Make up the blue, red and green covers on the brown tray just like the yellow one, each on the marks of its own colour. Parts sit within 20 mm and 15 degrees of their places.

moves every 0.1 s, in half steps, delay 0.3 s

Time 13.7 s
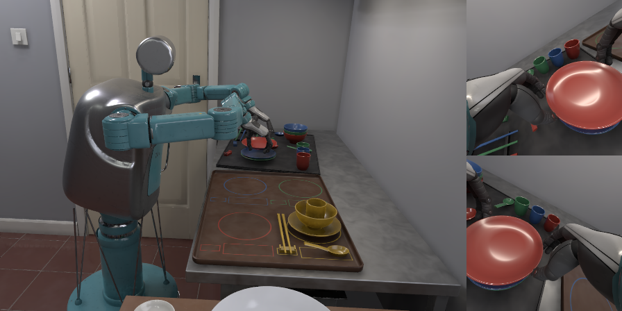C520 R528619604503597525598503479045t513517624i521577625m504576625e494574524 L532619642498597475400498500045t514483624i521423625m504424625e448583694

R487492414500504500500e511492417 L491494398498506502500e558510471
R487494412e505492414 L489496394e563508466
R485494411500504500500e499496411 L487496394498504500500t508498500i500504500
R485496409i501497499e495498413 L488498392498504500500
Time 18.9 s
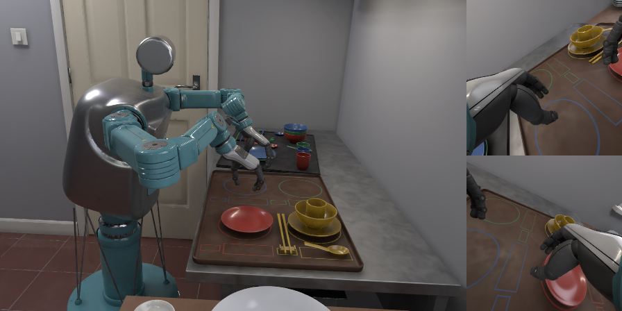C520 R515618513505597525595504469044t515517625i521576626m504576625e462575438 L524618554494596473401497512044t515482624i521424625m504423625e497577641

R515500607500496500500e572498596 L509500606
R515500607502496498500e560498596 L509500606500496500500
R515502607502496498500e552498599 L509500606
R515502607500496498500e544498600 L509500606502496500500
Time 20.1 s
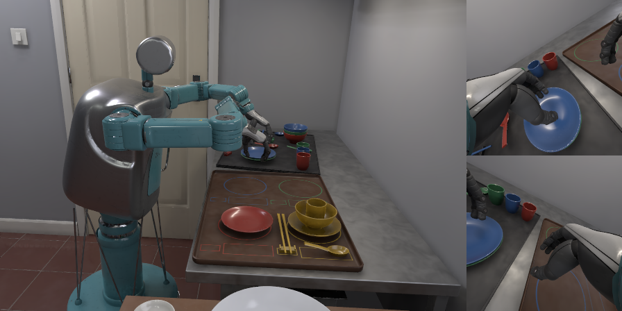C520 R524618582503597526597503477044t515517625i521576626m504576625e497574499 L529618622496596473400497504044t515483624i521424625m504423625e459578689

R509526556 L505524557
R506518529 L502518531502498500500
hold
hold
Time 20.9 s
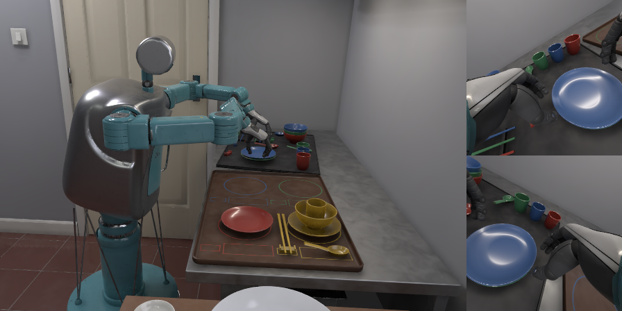C520 R527623602503596526598502480044t515517625i521576626m504576625e495577522 L531623644497596473400497501044t515483624i521424625m504423625e446578695

R501532494 L505530505
R501536494 L505534505
R500528498 L502528502
R499516504 L499516496
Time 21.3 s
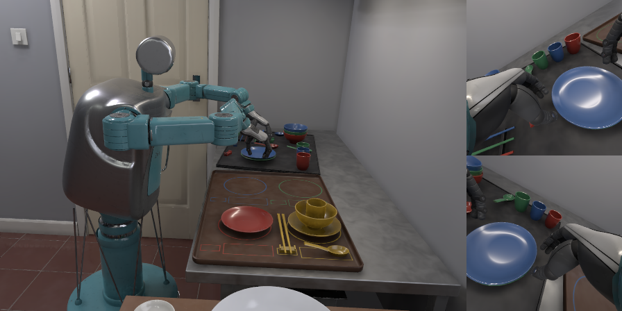C520 R527625602503596526598502480044t515517625i521576626m504576625e495577521 L532625644497596474400497501044t515483624i521424625m504423625e446579695

R501506510 L499506490
R502500512 L500500486
R502500512 L500500488
R500500512500500502500 L499500490
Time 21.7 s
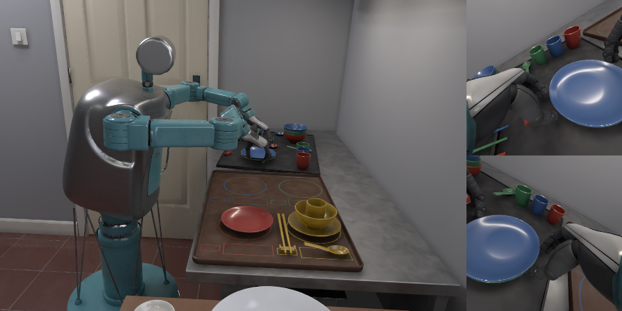C520 R528630602503596526598502480044t515517625i521576626m504576625e495581521 L532630644497596474400497501044t515483624i521424625m504423625e446580695

R498500512i501500500 L497500490500500500500
R499500510500500500500
Rt504501500 Lt503500500
R497496508t505501500 L499496494t504500500
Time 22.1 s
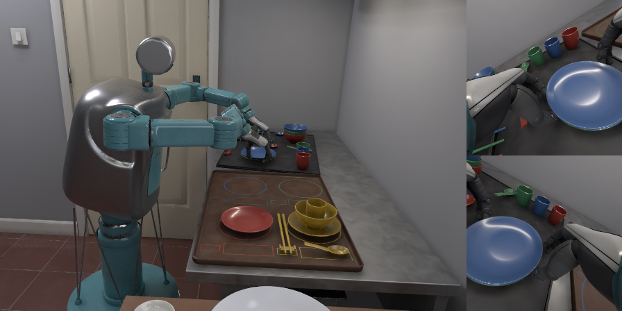C520 R528630604502597526598503480044t513517624i520576625m504576625e494581523 L532630642497597474400497500045t513483624i521423625m504423625e447580694

R497492508i502499500 L499492494500502500500
R497488508t506501500 L499488494t505500500i501502500
R499480508t506501500 L499482494
R499460508t507501500e499474504 L499462492i502502500
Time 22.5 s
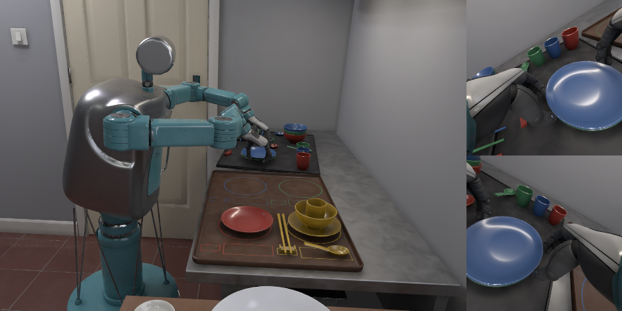C520 R528630604503597525598503479045t512517624i520577625m504576625e494581524 L532630642497597474400497500045t513483624i520423625m504423625e447580694

R497446508e499466504 L499448492t506499501i502502500
R497460506t507501500i502498500e498476502 L499460492i502503500
R497484506t508502500
Lt506499500
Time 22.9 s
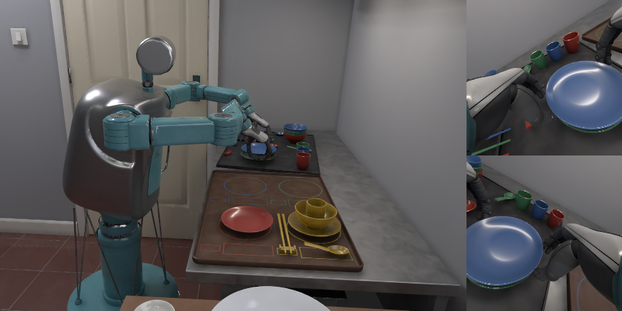C520 R528624604503597525598503479045t513517624i521577625m504576625e494578524 L532624642498597475400498500045t513483624i520423625m504423625e447579694

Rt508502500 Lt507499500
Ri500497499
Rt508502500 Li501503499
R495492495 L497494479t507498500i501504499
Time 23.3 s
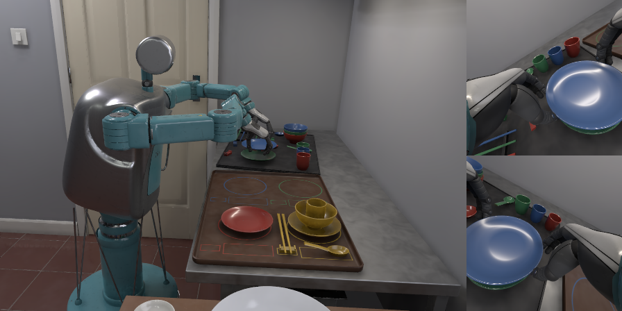C520 R528621604503597525598503479045t514517624i522577626m504576625e494575524 L532621642498597475400497500045t514483625i521423626m504423625e447578694

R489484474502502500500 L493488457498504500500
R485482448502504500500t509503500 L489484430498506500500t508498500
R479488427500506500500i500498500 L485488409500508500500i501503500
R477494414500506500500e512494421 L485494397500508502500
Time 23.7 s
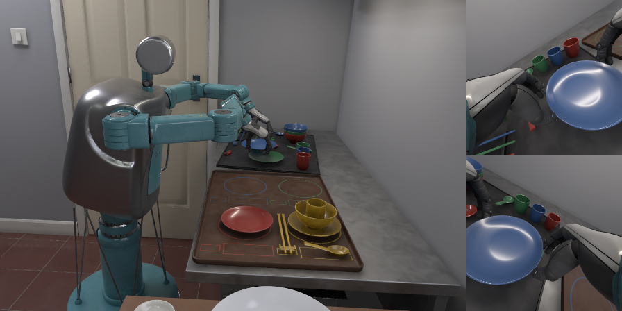C520 R527621602503597525598503479045t514516624i521576625m504576625e494575523 L532620640497597475400497500045t514483625i521423625m504423625e448578694

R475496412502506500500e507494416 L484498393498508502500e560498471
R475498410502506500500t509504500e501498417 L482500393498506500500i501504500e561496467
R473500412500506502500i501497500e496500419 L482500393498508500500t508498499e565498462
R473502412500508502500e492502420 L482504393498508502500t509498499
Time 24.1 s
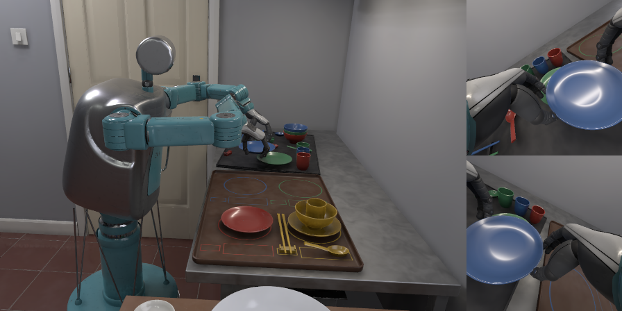C520 R523619585504597525597502476045t514517624i521577625m504576625e497574509 L529619623496597475400497505045t514483625i521423625m504423625e455579691

R477504412500508500500i501497500e488504422 L482504393498508502500i500504500
R475506412500506500500t509503500i501496500e481504415 L480506393498508500500
R475508412500506500500e476506418 L480510393500508500500
R477512412502508500500e469508415 L481514395500506500500t509497500
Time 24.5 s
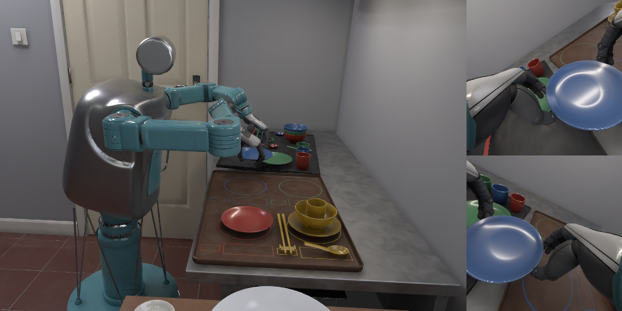C520 R518619565505597525596503471044t515517624i521577625m504576625e496575490 L526619603494597475401497510045t514483624i522424625m504423625e468578684

R477520414502508502500i501495500e464512419 L483520397498506502500
R479530429500506502500 L483530411498506502500t510497501
R484544450500504500500 L487544432498506500500
R491546475i501495500 L491548457498504500500
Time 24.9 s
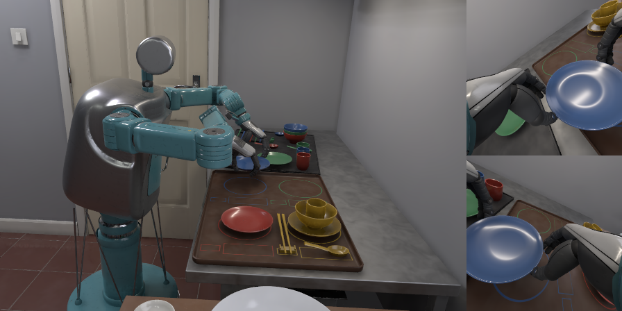C520 R513622546506597525594503466044t515517624i521577625m504576625e491576471 L523622583493597476401497514044t514483624i521424625m504423625e482579671

R497542494500502500500t509503500 L495542477
R499528504 L496528487t511497500
L497514492
Rt509504500 Li500502500
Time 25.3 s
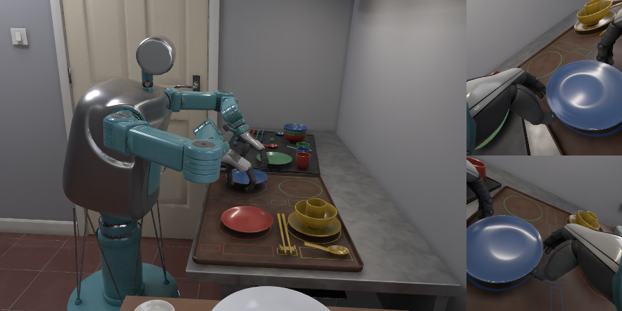C520 R510631535506597525593503464044t515517624i521577626m504576625e484581460 L521631572492597476402496518044t514483625i521424625m504423625e488584661

hold
hold
R499498504t509501500i500497499m500502500 L498498498t512499499i501500499m500498500
R498498498 L499498504t512500499
R497498494i500498499 L501498506i501499500
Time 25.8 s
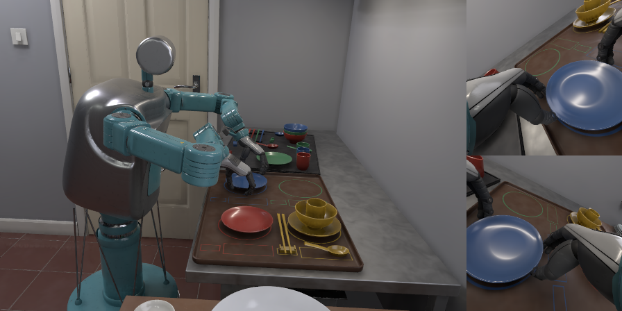C520 R510633535506597524593503463044t515517624i521577626m504576625e484583460 L521633572492597476402496518044t514483625i521424626m504423625e488587661

R495496489t504501500 L503496508t505501500i500498500
R499472496t501500500 L501472508t502501500
R503448508500498500500t495501500e505464505 L500448514500498500500t495500500i499500500m500502500
R511444542500496500500t496500500i500501500m500498500e527460540 L506444545500496500500t492496500i499503500m500501500
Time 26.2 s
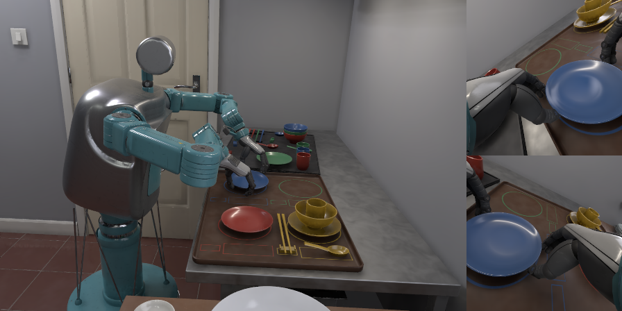C520 R509633534506597525593504463044t523517625i521575625m504578625e483583458 L522633573492597475402496518045t524483624i522424625m504422625e488587662

R521456575500494500500t493500500e543470570 L510456578500494500500t493492500i499506500m500503500
R526472596500494500500e547484587 L514472599500494500500t496487498i500508499m500504499
R527482600500494498500e542490594 L515482603500494500500t497503500i500498500m500501500
R525490602500492498500e534494593 L515490603500494500500
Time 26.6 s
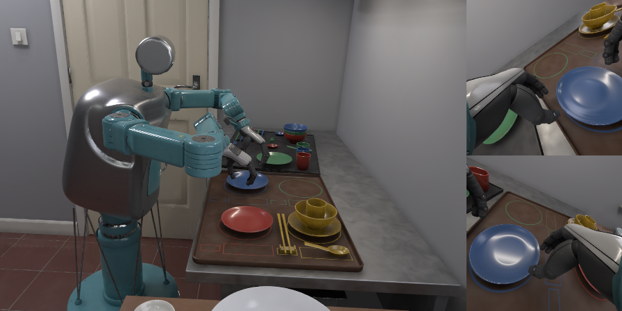C520 R511624539506597525594504465043t519518625i521575625m504577625e485578461 L522624579493596475401497516043t519481624i521424625m504423625e486582666

R527494602502492498500e526496594 L515496603500492500500
R527496602502494498500e520498593 L515496603500492498500
R527498602500494498500e514500593 L515498603500494498500
R527500602500492498500e506500592 L515502605500494500500
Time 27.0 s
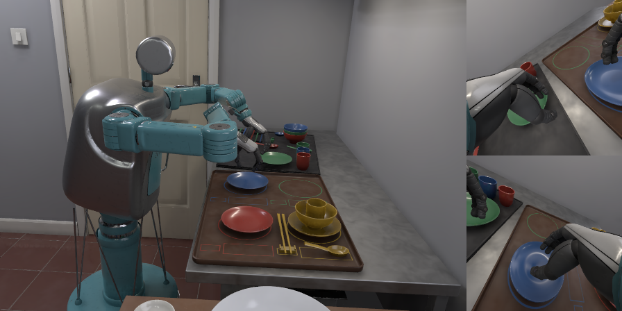C520 R517620561505597525595503470043t515518625i521576625m504576625e494575480 L526620601494596474401497512041t515481624i521425625m504424625e472579680

R527504602502492498500e500502591 L515504603500492500500
R526510598502492498500e495506588 L514508599500492500500
R524514592502494500500e491510584 L512514594500494500500
R521522573502494500500e489512567 L510522576500494500500
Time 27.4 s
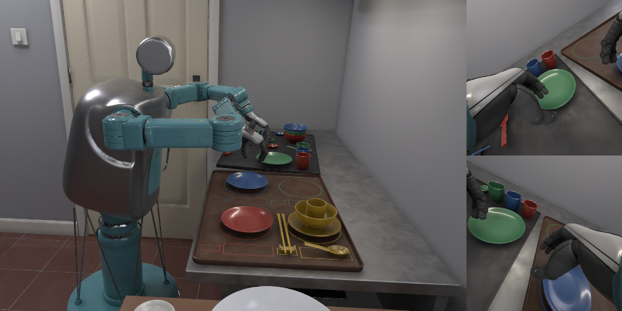C520 R522620582504597526597503475043t515518625i521576625m504576625e497575501 L529620623496596474400498507044t515483624i521424625m504424625e457579690

R515528552500494498500 L507528553500494500500
R509520525 L505518527
hold
L500500500
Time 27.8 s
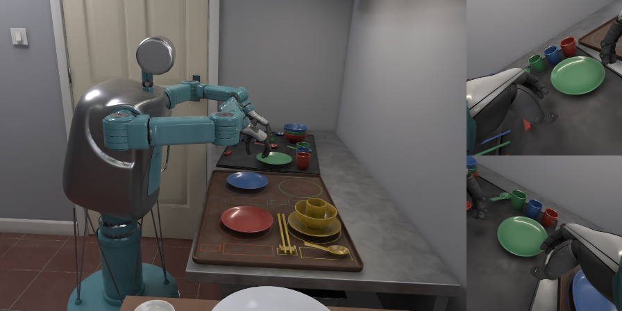C520 R527624600502597526598503480043t515518625i521576625m504576625e496576518 L531624641497596473400498502044t515483624i521424625m504424625e447579694

hold
hold
R518490488 L517490490
R538482475 L537482479502500500500
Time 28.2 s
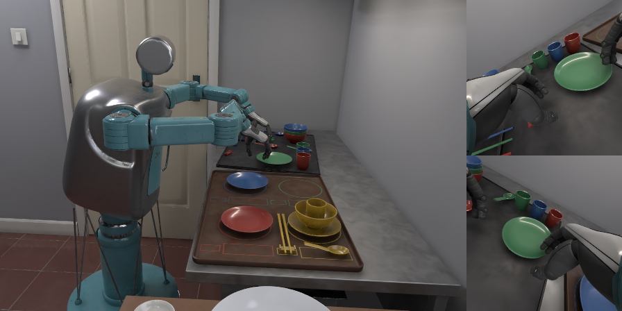C520 R528625602503597526598502480043t515518625i521576625m504576625e495578521 L532625643498596473400498501044t515483624i521424625m504424625e446579695

R560486459 L561486465
R571498453500502502500 L574498461502500500500
R562518460 L563520466
R540536473 L541538477e537508479
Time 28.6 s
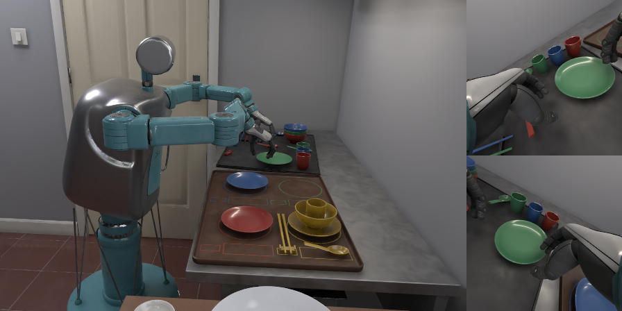C520 R533623599503596526598502481043t515518625i521576625m504576625e495577519 L537623641497597474400497501044t515483624i521424625m504424625e450579693

R518544488 L517546490
R506542497 L506540497
R501528506 L499528494
R500510512 L499510490
